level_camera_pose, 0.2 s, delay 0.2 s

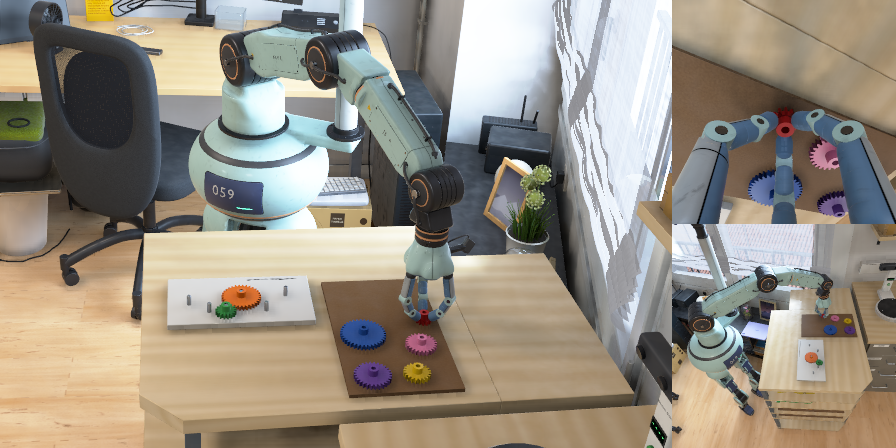R 224 1010 1454, 2 100 -4, 4 -4 -100, 17, tips 0 -16 147, 15 9 147, -14 9 147. Base. Camera 1042, 3 50 87, 100 -6 0
R556752613502600496504496400017t500500500i500500500m500500500 B500500500

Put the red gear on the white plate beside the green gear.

R556752613502600496504496400001t500507498i493495497m509495496
